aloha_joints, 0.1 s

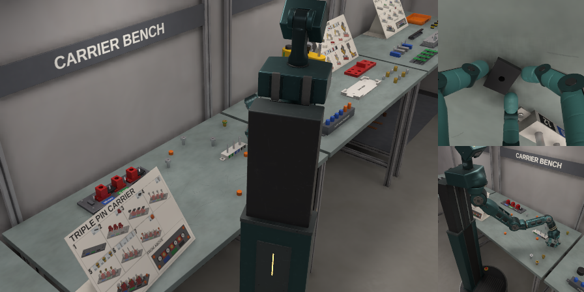R joints -31 39 65 -26 -73 -138, 583 243 16, 0 0 -100, -98 19 0, 41, tips 0 -38 152, 20 11 152, -22 13 152. Torso joints 711. Base. Camera -1329 -203 1174, 81 27 -52, 31 -95 -1
[-0.533, 0.676, 1.127, -0.459, -1.273, -2.404, 0.28, 0.000, -0.038, 0.152, 0.020, 0.011, 0.152, -0.022, 0.013, 0.152, 0.711, 0.000, 0.000, 0.000]

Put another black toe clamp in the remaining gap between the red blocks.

[-0.533, 0.676, 1.127, -0.459, -1.273, -2.403, 0.24, 0.000, -0.039, 0.152, 0.016, 0.009, 0.152, -0.019, 0.011, 0.152, 0.711, 0.000, 0.000, 0.000]
